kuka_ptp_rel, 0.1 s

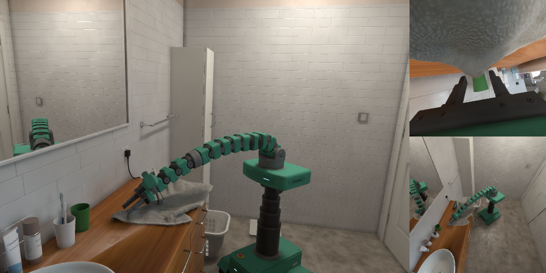R joints -2 30 0 5 5 4 -5, 1003 36 228, 87 4 -50, -5 100 0, 50. Torso joints 271. Camera 1345 1153 799, -55 -81 -20, -83 55 3

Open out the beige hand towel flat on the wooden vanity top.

PTP_REL {A1 0.84, A2 -1.07, A3 -0.66, A4 1.07, A5 0.49, A6 -0.03, A7 -0.35}
